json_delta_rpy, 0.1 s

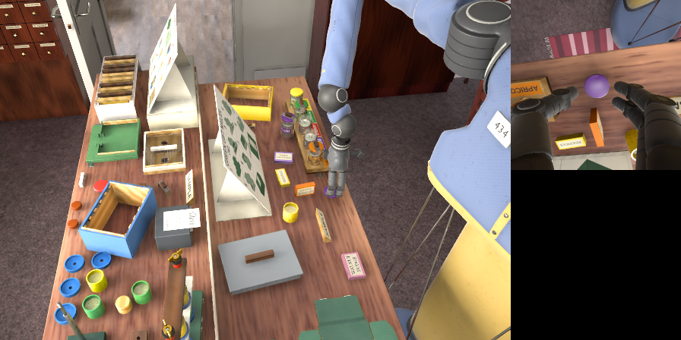R 158 -498 836, 0 -1 -100, 44 90 -1, 61, tips 0 -43 176, 15 41 179, -15 41 178. Base. Camera 810 343 1956, -27 -64 -72, -92 39 0

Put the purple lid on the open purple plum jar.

{"arm": {"position": {"x": -0.1, "y": -0.1, "z": -2.5}}}
